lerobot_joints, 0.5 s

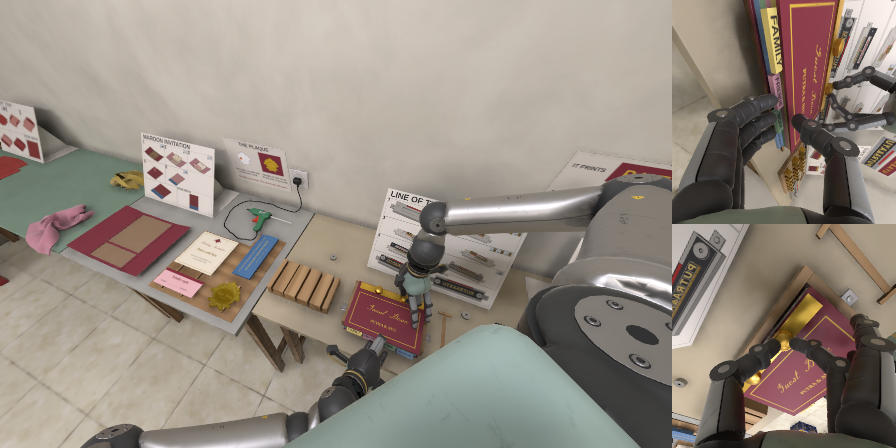R joints 75 78 -104 124 -67 -19 -41, 334 -375 87, -1 0 -100, -99 11 1, 9, tips 0 -13 142, 23 80 144, 0 14 145, -23 84 142. L joints 34 12 -113 108 28 -48 -147, 256 -230 67, 37 -72 -58, 26 -52 81, 16, tips 0 18 144, 23 -16 147, 0 -16 147, -23 -16 146. Torso joints 829. Base. Head -26 46. Camera 124 -37 757, 62 -30 -72, -44 -90 0
{"right_j1.pos": 74.8, "right_j2.pos": 78.1, "right_j3.pos": -104.5, "right_j4.pos": 124.0, "right_j5.pos": -67.1, "right_j6.pos": -18.5, "right_j7.pos": -40.9, "right_grip.pos": 7, "right_thumb_x.pos": 0.0, "right_thumb_y.pos": -12.9, "right_thumb_z.pos": 141.7, "right_index_x.pos": 23.0, "right_index_y.pos": 79.7, "right_index_z.pos": 144.4, "right_middle_x.pos": 0.0, "right_middle_y.pos": 13.7, "right_middle_z.pos": 144.6, "right_ring_x.pos": -23.0, "right_ring_y.pos": 84.1, "right_ring_z.pos": 142.2, "left_j1.pos": 34.2, "left_j2.pos": 11.9, "left_j3.pos": -112.7, "left_j4.pos": 107.9, "left_j5.pos": 27.7, "left_j6.pos": -48.0, "left_j7.pos": -147.1, "left_grip.pos": 13, "left_thumb_x.pos": 0.0, "left_thumb_y.pos": 17.8, "left_thumb_z.pos": 144.4, "left_index_x.pos": 23.0, "left_index_y.pos": -16.1, "left_index_z.pos": 146.8, "left_middle_x.pos": 0.0, "left_middle_y.pos": -16.1, "left_middle_z.pos": 146.5, "left_ring_x.pos": -23.0, "left_ring_y.pos": -15.9, "left_ring_z.pos": 146.3, "t1.pos": 829.1, "forward.pos": 0.0, "left.pos": 0.0, "turn_left.pos": 0.0, "pan.pos": -26.0, "tilt.pos": 46.2}

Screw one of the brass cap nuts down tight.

{"right_j1.pos": 73.4, "right_j2.pos": 78.0, "right_j3.pos": -103.2, "right_j4.pos": 123.6, "right_j5.pos": -66.5, "right_j6.pos": -18.6, "right_j7.pos": 20.3, "right_grip.pos": 0, "right_thumb_x.pos": 0.0, "right_thumb_y.pos": -12.4, "right_thumb_z.pos": 142.2, "right_index_x.pos": 23.0, "right_index_y.pos": 77.8, "right_index_z.pos": 145.4, "right_middle_x.pos": 0.0, "right_middle_y.pos": 5.3, "right_middle_z.pos": 141.7, "right_ring_x.pos": -23.0, "right_ring_y.pos": 78.1, "right_ring_z.pos": 145.2, "left_j1.pos": 34.3, "left_j2.pos": 11.9, "left_j3.pos": -112.5, "left_j4.pos": 108.0, "left_j5.pos": 27.5, "left_j6.pos": -48.1, "left_j7.pos": -147.0, "left_grip.pos": 13, "left_thumb_x.pos": 0.0, "left_thumb_y.pos": 18.7, "left_thumb_z.pos": 144.3, "left_index_x.pos": 23.0, "left_index_y.pos": -11.9, "left_index_z.pos": 145.5, "left_middle_x.pos": 0.0, "left_middle_y.pos": -16.7, "left_middle_z.pos": 146.4, "left_ring_x.pos": -23.0, "left_ring_y.pos": -16.0, "left_ring_z.pos": 146.1, "t1.pos": 828.3, "forward.pos": 0.0, "left.pos": 0.0, "turn_left.pos": 0.0, "pan.pos": -25.9, "tilt.pos": 46.3}
